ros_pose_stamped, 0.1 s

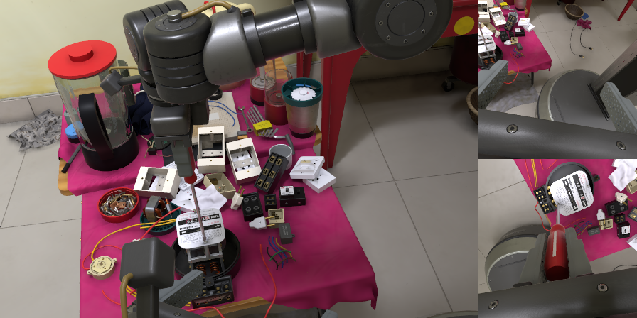R 444 -306 288, 0 0 -100, -10 -100 0, 20. L 369 46 428, -45 -74 -49, -87 50 5, 110. Camera 371 296 808, -1 -75 -66, -99 8 -9
right_pose: {position: {x: 0.4440, y: -0.3062, z: 0.2879}, orientation: {x: -0.999, y: 0.048, z: 0.000, w: 0.001}}
right_gripper: {position: 0.0202}
left_pose: {position: {x: 0.3690, y: 0.0455, z: 0.4278}, orientation: {x: 0.444, y: -0.741, z: 0.233, w: 0.446}}
left_gripper: {position: 0.1100}

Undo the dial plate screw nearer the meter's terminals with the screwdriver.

right_pose: {position: {x: 0.4441, y: -0.3062, z: 0.2837}, orientation: {x: -0.999, y: 0.048, z: -0.001, w: 0.000}}
right_gripper: {position: 0.0000}
left_pose: {position: {x: 0.3688, y: 0.0454, z: 0.4279}, orientation: {x: 0.444, y: -0.741, z: 0.233, w: 0.446}}
